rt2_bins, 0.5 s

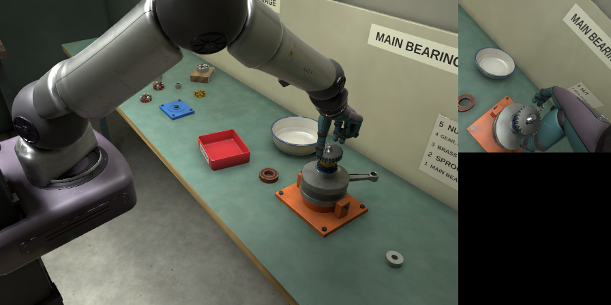R 588 -204 190, -2 -1 -100, 99 10 -2, 71, tips 15 3 124, 24 90 125, 7 89 125, -10 40 67, -22 39 59. Base. Camera -71 -602 692, 53 62 -58, 75 -66 -1

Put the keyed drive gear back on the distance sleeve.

0 129 128 130 128 128 128 93 128 134 128 128 122 128 128 121 128 128 128 128 128 128 128 128 128 128
